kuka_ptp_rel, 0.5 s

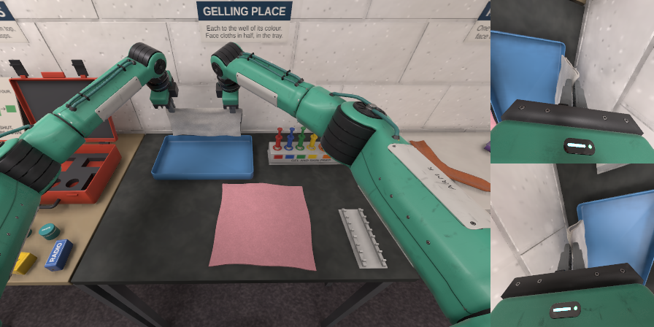R joints 88 -4 -79 42 62 -79 -44, 831 46 977, 40 0 -91, -91 -1 -40, 4. L joints 78 29 -62 65 57 -84 -59, 833 260 979, 41 1 -91, 91 0 41, 4. Torso joints 591. Base. Head 0 44. Camera 141 2 1385, 71 0 -70, 0 -100 0

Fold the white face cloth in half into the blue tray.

R: PTP_REL {A1 -0.03, A2 -0.72, A3 0.22, A4 -2.05, A5 -0.03, A6 0.92, A7 -1.14}
R: GRIP(4.2)
L: PTP_REL {A1 0.15, A2 -0.73, A3 0.20, A4 -1.76, A5 -0.04, A6 0.70, A7 -0.96}
L: GRIP(4.1)
